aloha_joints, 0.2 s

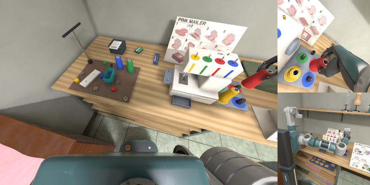R joints 115 101 -98 92 79 -70 10, 422 -602 208, 0 0 -100, 94 -34 0, 36, tips 15 19 125, 24 70 125, 6 70 125, -10 42 56, -22 41 51. Torso joints 636. Base. Head 0 59. Camera 119 -6 542, 52 0 -86, 0 -100 0
[2.005, 1.767, -1.705, 1.598, 1.378, -1.225, 0.179, 0.38, 0.015, 0.019, 0.125, 0.024, 0.070, 0.125, 0.006, 0.070, 0.125, -0.010, 0.042, 0.056, -0.022, 0.041, 0.051, 0.636, 0.000, 0.000, 0.000, -0.001, 1.027]

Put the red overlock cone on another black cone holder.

[1.966, 1.701, -1.762, 1.461, 1.418, -1.113, 0.120, 0.22, 0.017, 0.035, 0.122, 0.023, 0.062, 0.124, 0.006, 0.063, 0.124, -0.010, 0.043, 0.056, -0.022, 0.041, 0.051, 0.636, 0.000, 0.000, 0.000, -0.001, 1.027]
